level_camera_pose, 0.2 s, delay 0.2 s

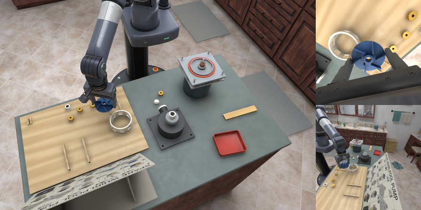R -196 811 541, 0 100 1, -98 0 19, 80. Base. Camera 1782, 3 83 55, 100 -3 0
R451703385500600501402500519080 B500500500

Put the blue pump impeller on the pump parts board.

R435721378500600500406500534075
